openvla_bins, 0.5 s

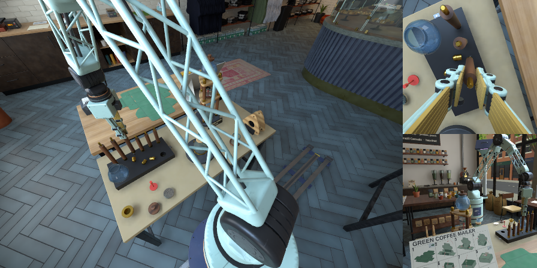R -434 -4 821, 0 66 75, -12 -74 66, 23. Base. Camera 1581, 0 -66 -75

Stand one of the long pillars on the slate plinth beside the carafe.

206 135 116 128 128 128 0 128 128 128
